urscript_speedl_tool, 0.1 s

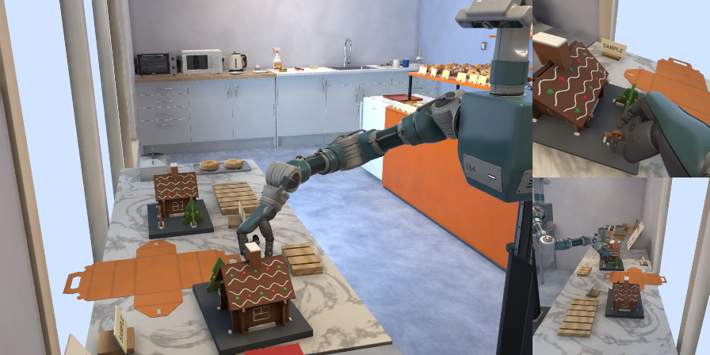R -28 552 1119, 17 90 -40, -96 7 -26, 9, tips 15 30 124, 15 64 126, 6 43 74, -10 40 66, -22 39 59. Base. Camera 630, -1 29 96, 100 2 0

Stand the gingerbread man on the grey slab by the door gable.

speedl(in_tool([0.030, -0.005, -0.070, 0.00, 0.00, 0.00]), a=5)
rq_move(231)
set_thumb([0.000, 0.000, 0.000])
set_index([0.000, 0.000, 0.000])
set_middle([0.000, 0.000, 0.000])
set_ring([0.000, 0.000, 0.000])
set_little([0.000, 0.000, 0.000])
set_base([0.000, 0.000, 0.00])
